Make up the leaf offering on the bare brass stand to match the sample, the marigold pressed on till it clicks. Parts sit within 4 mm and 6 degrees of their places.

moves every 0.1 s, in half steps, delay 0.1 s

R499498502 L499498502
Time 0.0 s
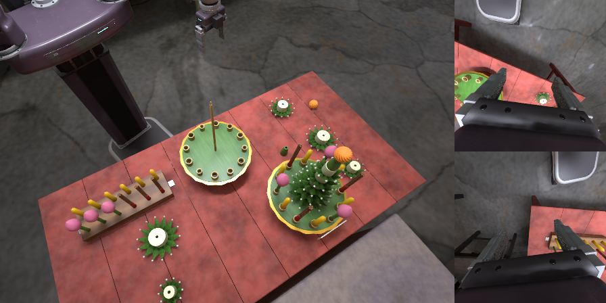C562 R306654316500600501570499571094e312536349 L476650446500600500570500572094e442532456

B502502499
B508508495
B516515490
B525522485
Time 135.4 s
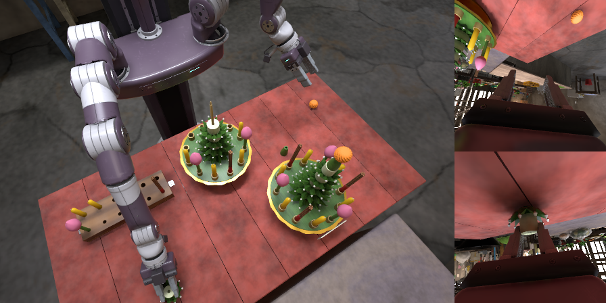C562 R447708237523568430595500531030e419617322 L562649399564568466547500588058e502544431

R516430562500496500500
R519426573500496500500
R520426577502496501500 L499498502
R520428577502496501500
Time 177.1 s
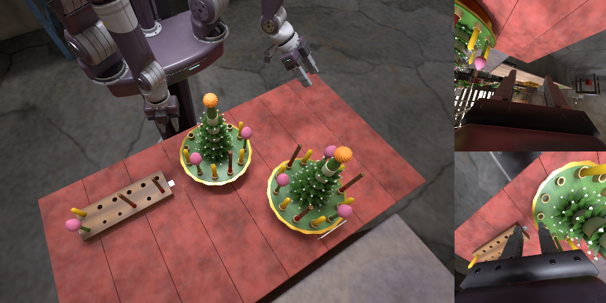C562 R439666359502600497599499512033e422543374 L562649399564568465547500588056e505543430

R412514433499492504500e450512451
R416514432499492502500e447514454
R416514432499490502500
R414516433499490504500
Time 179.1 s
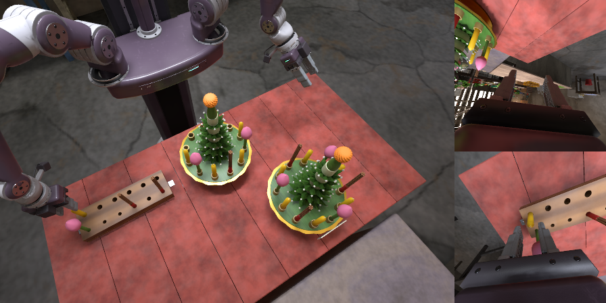C562 R363687298501600500594499535033e374571334 L562649399564568466547500588056e504544430

hold
hold
hold
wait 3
R501520503
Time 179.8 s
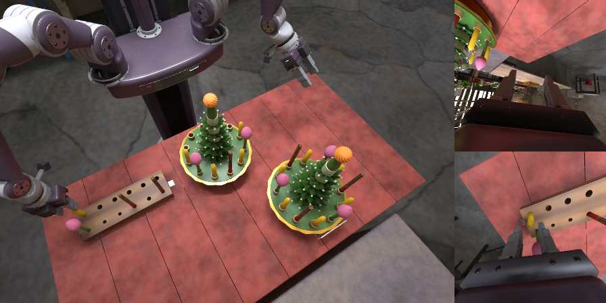C562 R363687298500600500594500535033e374571334 L562649399564568466547500588056e504544430

R501540503
R501544503
R501538503
R503522503
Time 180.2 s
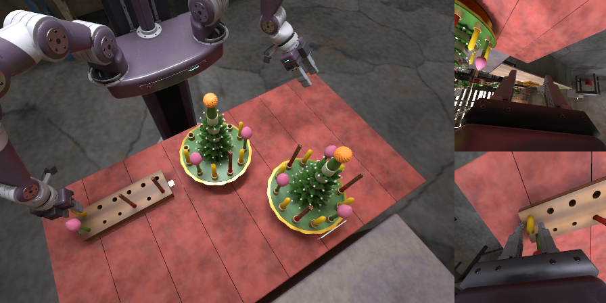C562 R364694298500600500594500535033e373576331 L562649399564568466547500588056e504544430

hold
R499498502
R499498502500500500466
hold
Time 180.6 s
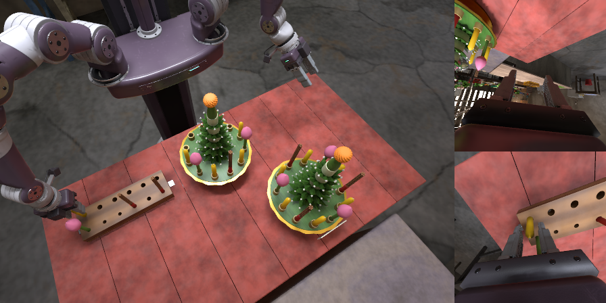C562 R364697298500600500594500535031e373578330 L562649399564568466547500588056e504544430

hold
hold
R499494502
R499474502
R499452502
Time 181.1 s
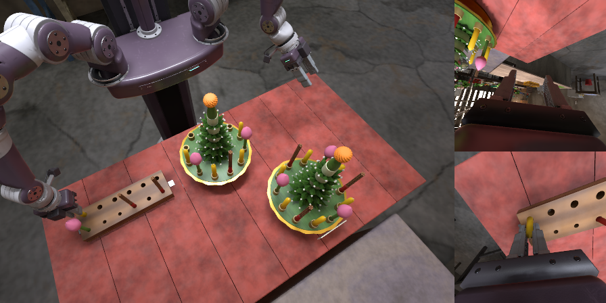C562 R364697298500600500594500535014e373578330 L562649399564568466547500588056e504544430

R501434504
R504426508
R528436523
R555450540
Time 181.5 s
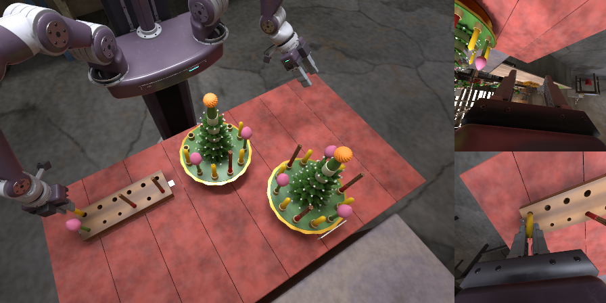C562 R364684298500600500594500535014e375568335 L562649399565568466547500588056e504544430

R573462554
R583472563
R584478566
R582480565
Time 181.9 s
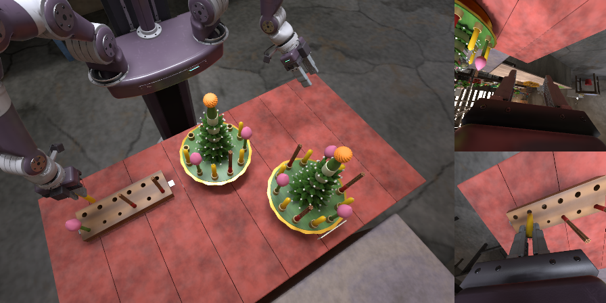C562 R379675308499600499594501535014e385557343 L562649399564568466547500588056e504544430

R584480566
R584482566
R584484568
R584486568
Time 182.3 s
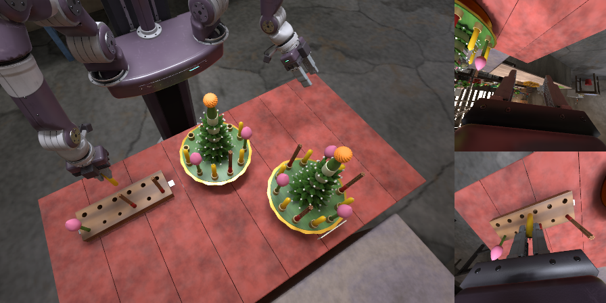C562 R397671322499600499594501535014e396550351 L562649399564568466547500588056e504544430

R584486568
R583486570
R582488572
R582490572501500496500
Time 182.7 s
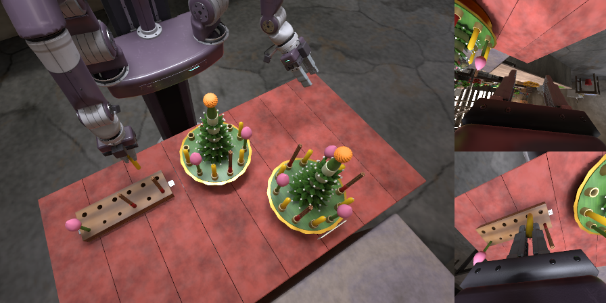C562 R414668336498600499594502535014e407546360 L562649399564568466547500588056e504544430

R583490570
R582490572503500497500
R582490572
R581492571
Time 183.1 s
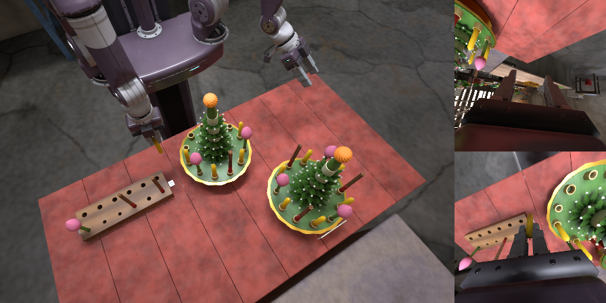C562 R432666351499600499594502535014e417544371 L562649399564568466547500588056e504544430

R579494569
R573496562
R554500550503500497500
R537504535
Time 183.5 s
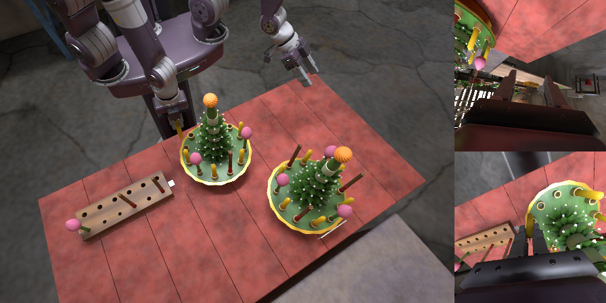C562 R449665365499600499594502535014e425544380 L562649399564568466547500588056e504544430

R518504516
hold
hold
R497498501
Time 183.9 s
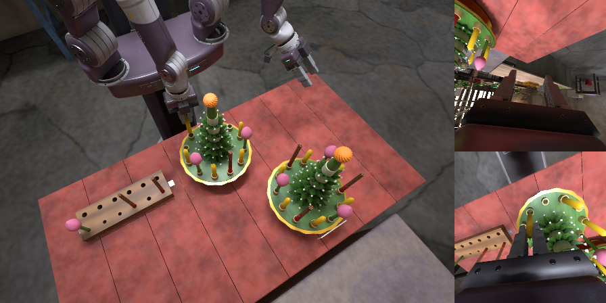C562 R454666369500600500594500535014e428545382 L562649399564568466547500588056e504544430

hold
hold
hold
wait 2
R498516499
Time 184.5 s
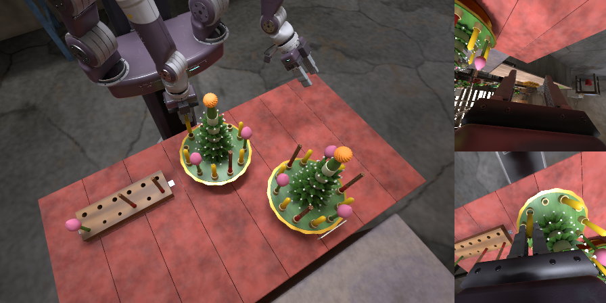C562 R454666369500600500594500535014e428545382 L562649399564568466547500588056e504544430

R498532499
R498534499
R497528501
R497526501
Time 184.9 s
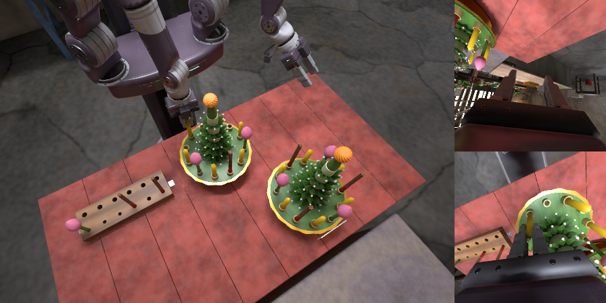C562 R454672369500600500594500535014e433548380 L562649399564568466547500588056e504544430

R498526499
R498522499
R497516501
R497510501
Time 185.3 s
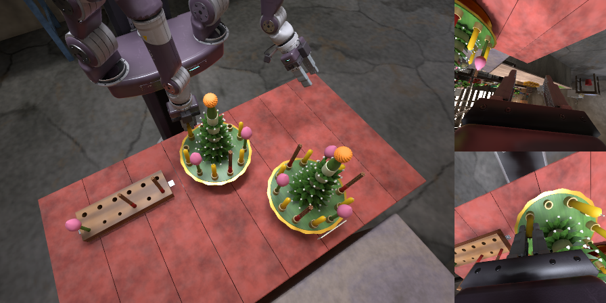C562 R454677369500600500594500535014e437553378 L562649399564568466547500588056e504544430

hold
hold
hold
R496504499500500500519
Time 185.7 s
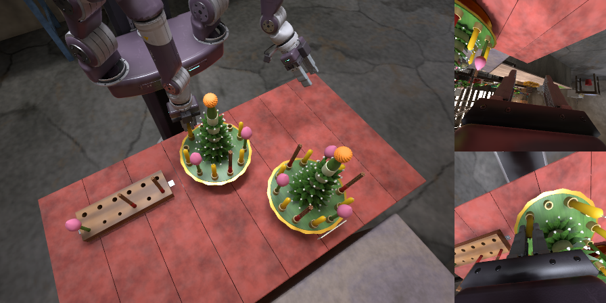C562 R454678370500600500594500535014e437553377 L562649399564568466547500588056e504544430

hold
hold
hold
R497494501
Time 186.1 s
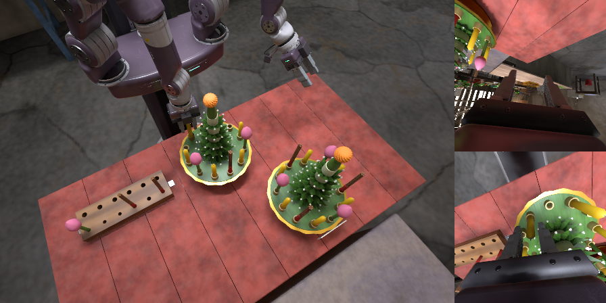C562 R454678369500600500594500535033e438554377 L562649399564568466547500588056e504544430

R497474501
R496450499
R488434484
R478432464
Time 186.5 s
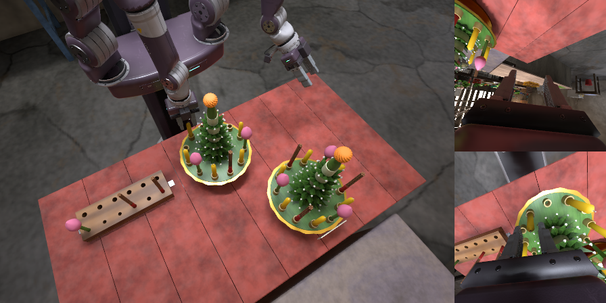C562 R454671369500600499594500535033e434549379 L562649399564568466547500588056e504544430

R466454435
R456482411
R454500398
R452508397
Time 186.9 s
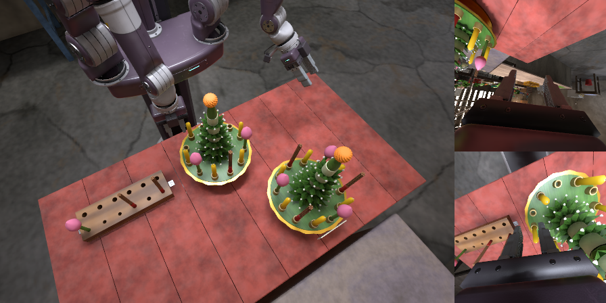C562 R447663354501600501594499535033e423544375 L562649399564568465547500588056e504544430

R451514401
R449516400
R451518407
R455522415
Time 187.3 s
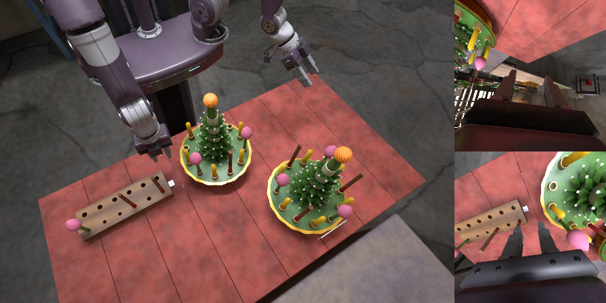C562 R437666332501600501594499535033e418548362 L562649399564568466547500588056e504544430

R464522434
R475520459
R487510481
R495502494
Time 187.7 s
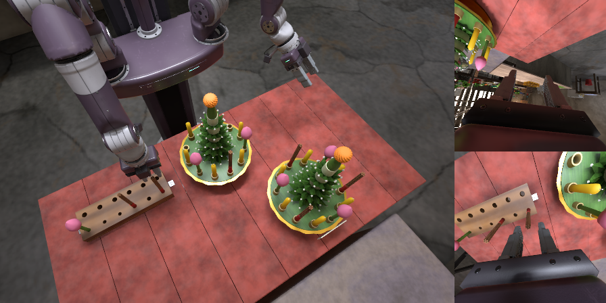C562 R431671320501600501594499535033e415553352 L562649399564568466547500588056e504544430

hold
hold
hold
hold
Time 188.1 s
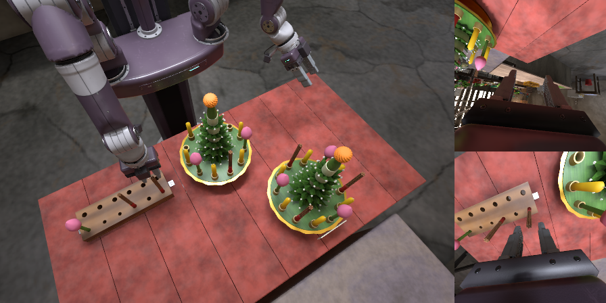C562 R431671319500600500594500535033e415554351 L562649399564568466547500588056e504544430

hold
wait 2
R497520501
R497542501
R497552501
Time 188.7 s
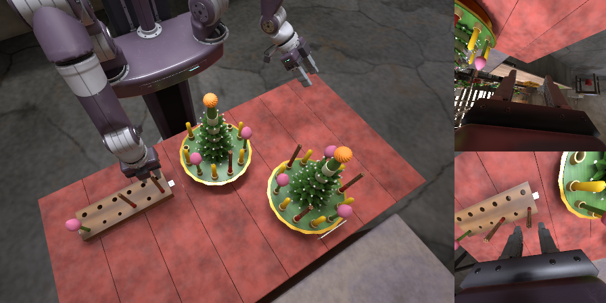C562 R431672319500600500594500535033e416555350 L562649399564568466547500588056e504544430

R496552501
R495548503
R497538503
R499522502
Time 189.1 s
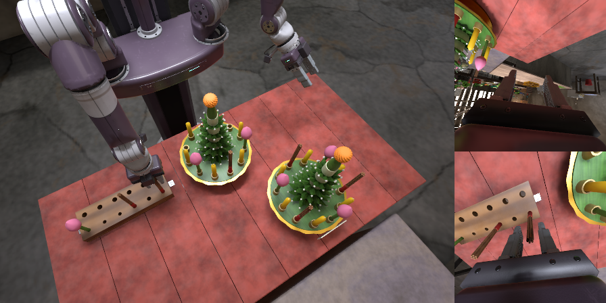C562 R430684319500600500594500535033e418563344 L562649399564568466547500588056e504544430

hold
R497498501
R497496501500500500466
hold
